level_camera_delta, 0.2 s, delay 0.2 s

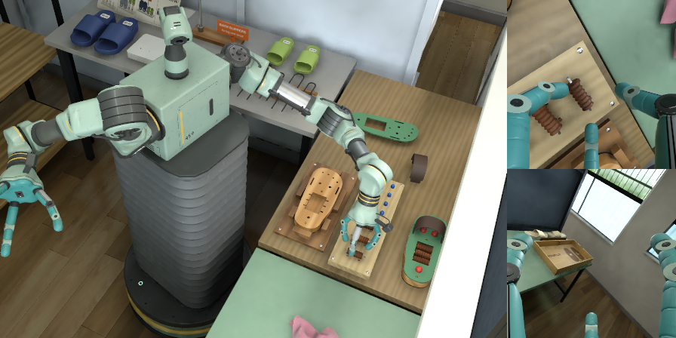R -444 927 647, 18 7 -98, -98 1 -18, 142, tips 0 -82 147, 71 41 147, -71 41 147. L 353 1369 928, -12 93 -36, -41 -37 -83, 63, tips 0 40 147, 34 -19 147, -34 -20 147. Base. Camera 2268, 3 75 67, 100 -4 0

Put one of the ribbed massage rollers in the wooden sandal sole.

R499500500500500500500 L500521489501501506501t500500500i500500500m500500500 B500500500
